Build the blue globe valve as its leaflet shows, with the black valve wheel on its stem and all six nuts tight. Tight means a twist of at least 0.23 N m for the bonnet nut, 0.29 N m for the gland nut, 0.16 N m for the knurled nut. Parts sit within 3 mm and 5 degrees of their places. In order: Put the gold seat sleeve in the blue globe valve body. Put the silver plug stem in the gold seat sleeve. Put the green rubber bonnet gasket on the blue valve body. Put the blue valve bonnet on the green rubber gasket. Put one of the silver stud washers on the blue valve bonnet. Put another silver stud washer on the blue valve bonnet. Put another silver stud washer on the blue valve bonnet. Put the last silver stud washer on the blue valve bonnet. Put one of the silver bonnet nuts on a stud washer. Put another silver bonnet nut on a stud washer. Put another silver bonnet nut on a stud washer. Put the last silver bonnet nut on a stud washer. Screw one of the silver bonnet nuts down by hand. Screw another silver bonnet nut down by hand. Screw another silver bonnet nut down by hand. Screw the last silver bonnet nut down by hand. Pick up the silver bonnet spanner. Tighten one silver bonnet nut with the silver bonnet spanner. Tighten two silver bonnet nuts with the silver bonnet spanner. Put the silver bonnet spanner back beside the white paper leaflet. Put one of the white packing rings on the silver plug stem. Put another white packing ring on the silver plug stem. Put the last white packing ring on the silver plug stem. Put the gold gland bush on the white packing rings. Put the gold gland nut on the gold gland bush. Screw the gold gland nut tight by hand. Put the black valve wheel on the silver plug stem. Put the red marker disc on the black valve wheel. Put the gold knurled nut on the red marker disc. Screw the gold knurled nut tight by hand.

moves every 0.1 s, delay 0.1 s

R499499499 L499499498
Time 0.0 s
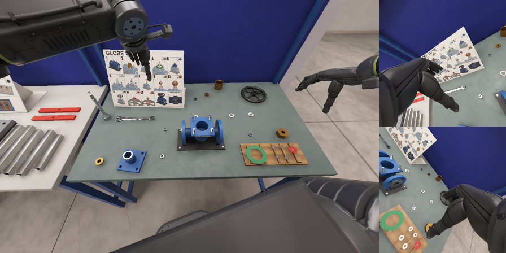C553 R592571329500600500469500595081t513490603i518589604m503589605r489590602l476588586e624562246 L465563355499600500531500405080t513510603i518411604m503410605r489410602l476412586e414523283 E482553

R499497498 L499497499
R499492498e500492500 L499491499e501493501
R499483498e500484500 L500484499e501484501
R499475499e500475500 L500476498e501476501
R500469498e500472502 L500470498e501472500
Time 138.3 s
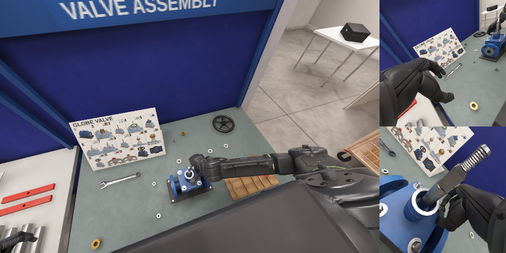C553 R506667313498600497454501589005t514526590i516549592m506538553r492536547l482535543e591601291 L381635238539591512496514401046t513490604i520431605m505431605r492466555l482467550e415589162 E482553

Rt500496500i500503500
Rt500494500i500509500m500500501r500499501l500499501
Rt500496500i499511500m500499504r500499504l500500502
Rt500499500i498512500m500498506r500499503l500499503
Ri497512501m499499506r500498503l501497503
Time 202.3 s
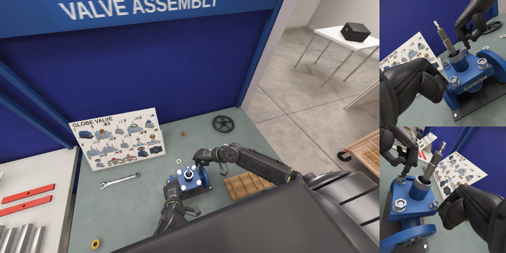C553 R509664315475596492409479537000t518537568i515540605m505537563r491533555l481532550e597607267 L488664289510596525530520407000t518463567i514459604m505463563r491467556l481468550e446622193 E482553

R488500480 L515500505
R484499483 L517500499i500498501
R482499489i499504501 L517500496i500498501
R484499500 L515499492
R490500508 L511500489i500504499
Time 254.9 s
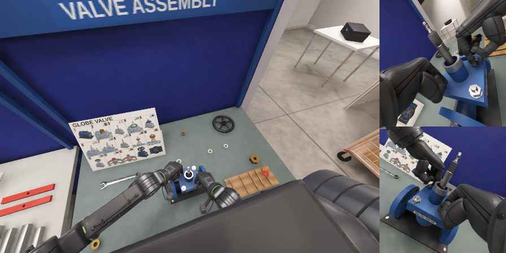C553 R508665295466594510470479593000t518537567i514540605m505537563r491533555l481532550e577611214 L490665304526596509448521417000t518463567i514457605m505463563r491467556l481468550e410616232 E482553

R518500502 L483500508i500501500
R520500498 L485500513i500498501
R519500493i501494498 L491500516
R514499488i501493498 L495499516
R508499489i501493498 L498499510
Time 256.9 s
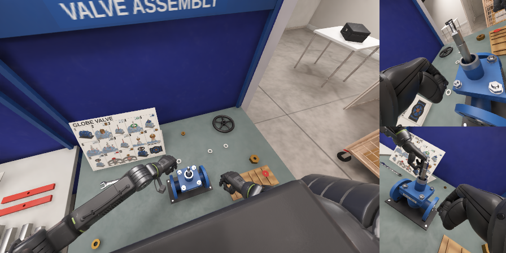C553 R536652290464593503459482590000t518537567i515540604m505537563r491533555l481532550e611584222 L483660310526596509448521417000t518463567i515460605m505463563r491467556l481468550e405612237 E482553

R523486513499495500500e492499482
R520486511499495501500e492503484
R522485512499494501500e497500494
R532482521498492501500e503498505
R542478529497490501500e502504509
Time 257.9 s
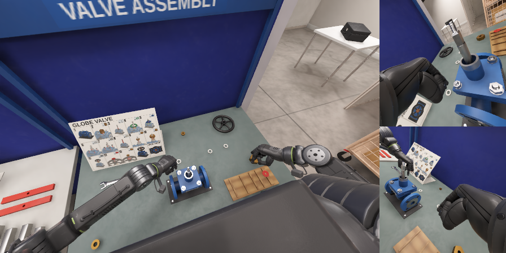C553 R568635309462592488440486579000t518537567i515540604m505537563r491533555l481532550e611585225 L483660310526596509448521417000t518463567i515460605m505463563r491467556l481468550e405612236 E482553

R547473532
R544476531e516487532
R539478528e515484529
R532482522e512485525
R524486516
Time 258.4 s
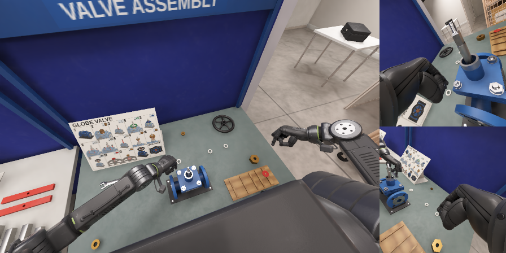C553 R588623322461591487439485578000t518537567i515540604m505537563r491533555l481532550e615585238 L483660310526596509448521417000t518463567i515460605m505463563r491467556l481468550e405612236 E482553

R513491508
hold
hold
hold
hold
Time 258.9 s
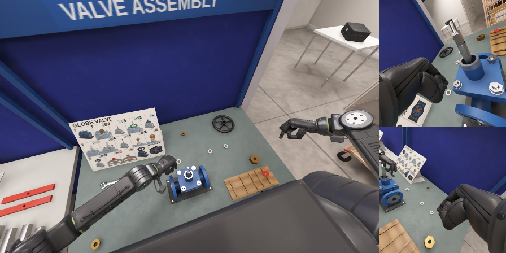C553 R595620327462592488440486578000t518537567i515540604m505537563r491533555l481532550e617583243 L483660310526596509448521417000t518463567i515460605m505463563r491467556l481468550e405612236 E482553

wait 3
Lt500500501i500499500
R499499498 Lt499500509i498490502
Lt497511528i497473504
Lt496533535i498461501
Lt496543525i499460497l501499500
Lt498536509
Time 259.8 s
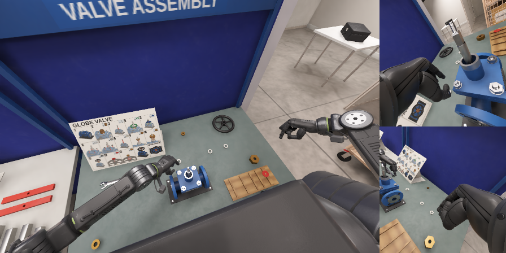C553 R594620327462592487440486578000t518537567i515540604m505537563r491533555l481532550e617582242 L483660310526596509448521417023t514482601i512431608m505463563r491467556l481468550e405612236 E482553

Lt499519499
Lt500507498
hold
L495498498500499501500t500494501i501504502
L482494494499495501500t500490498i501509500
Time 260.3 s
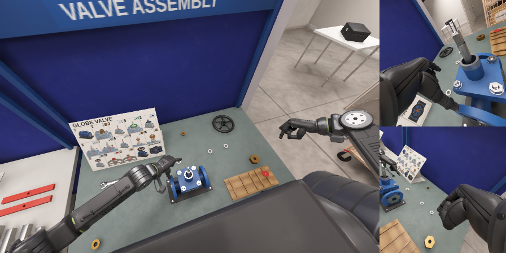C553 R594620327462592487440486578000t518537567i515540604m505537563r491533555l481532550e617583242 L483660310526596509448521417059t513509603i512411604m505463563r491467556l482467550e405612236 E482553

L467491490498490502500t500487493i500511496
L451491487497486503500t500487487i500511489e476488473
L441494487497483504500t500490489i500511488
L436499489497482505500t500490493i500510491
L434506493496481505500t501490497i501510496
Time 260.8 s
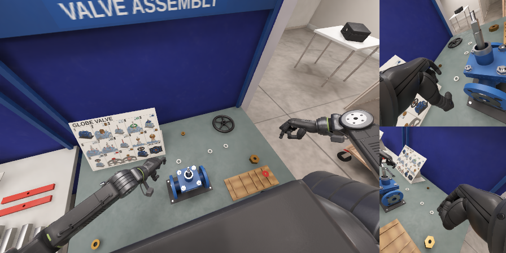C553 R594620327462592488440486578000t518537567i515540604m505537563r491533555l481532550e617582242 L465657306520597509463516408030t513490592i513431593m505463563r491467556l482467550e398608228 E482553

L435514496496481505500t501494499
L435520499496481505500t500497500i500505500
L436523500496481504500i500503500
L436525501496481505500
L436525501497481505500t500499500
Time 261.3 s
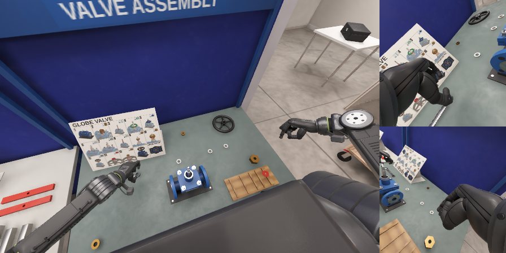C553 R595620327462592487440486578000t518537567i515540604m505537563r491533555l481532550e617582243 L437664305511599508490509401017t514482591i514440591m505463563r491467556l482467550e391602217 E482553

L437526501497481505500i500502500
L439529501497481505500t500501500i500500501e502502500
L443533501496481505500t500499500i500501500
L452538501496482505500i500499500
R499500499 L464539501497484504500
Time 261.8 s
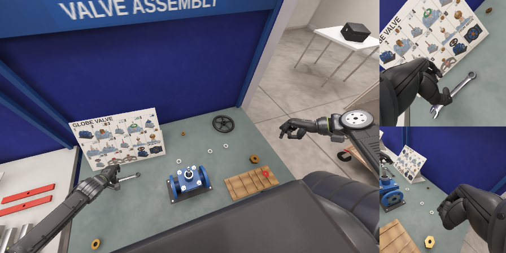C553 R595620327462592488440486578000t518537567i515540604m505537563r491533555l481532550e617582243 L410677306503600504518503402016t514481591i514442592m505463563r491467556l482467550e392602216 E482553

L478535500498489503500
L489528499499494502500
L496519499i500501500
L499510499
L499504499
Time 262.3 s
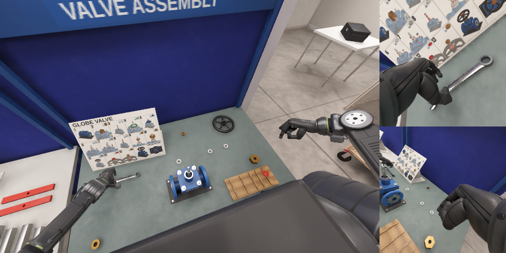C553 R594620327462592488440486578000t518537567i515540604m505537563r491533555l481532550e617582242 L402690307500600502530502405015t514480591i514441592m505463563r491467556l482467550e398609219 E482553

hold
hold
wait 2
L501506500
L502514501500499500500
L502519501
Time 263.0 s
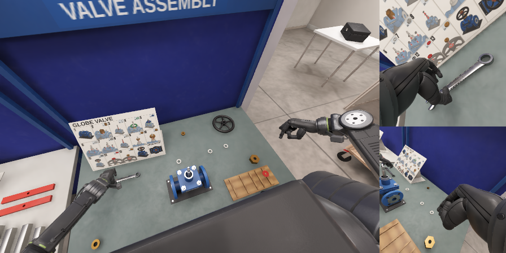C553 R594620327462592488440486578000t518537567i515540604m505537563r491533555l481532550e617582243 L402692307499600502530502405015t514480591i514442591m505463563r491467556l482467550e399609220 E482553

L501521500
L500518499
L500514499
hold
L500503499
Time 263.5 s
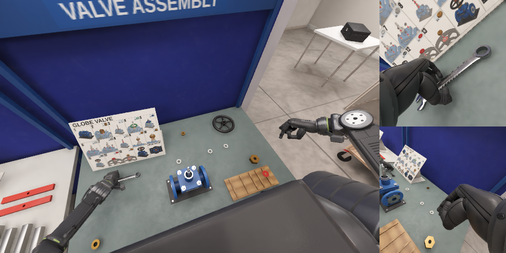C553 R594620327462592487440486578000t518537567i515540604m505537563r491533555l481532550e617582242 L402700307499600501531502405015t514480591i514442591m505463563r491467556l482467550e404613223 E482553

hold
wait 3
L499501499
hold
L500501499
L500501499
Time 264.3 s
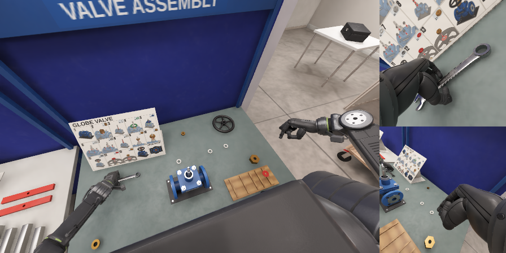C553 R594620327462592487440486578000t518537567i515540604m505537563r491533555l481532550e617582243 L402701307499600502531502405015t514480591i514442591m505463563r491467556l482467550e405614223 E482553

Li500499500
hold
Lt501500500
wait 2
L499501499t501495500i501504500
hold
Li500504500
Li500504501
Li500504501
